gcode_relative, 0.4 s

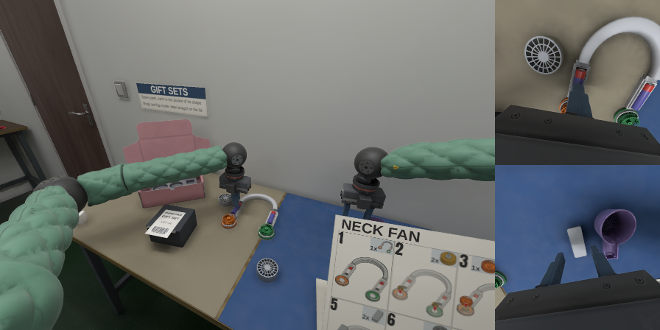R 762 -83 79, 0 0 -100, 12 -99 0, 50. L 733 331 43, 0 0 -100, 2 -100 0, 0. Base. Camera 149 37 551, 82 34 -46, 38 -92 0

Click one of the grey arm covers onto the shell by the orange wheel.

T1 G91 G1 X-0.8 Y0.3 Z0.7
T2 G91 G1 X-0.5 Y-0.2 Z-11.5 A0.0 B0.3 C0.0 S0.3
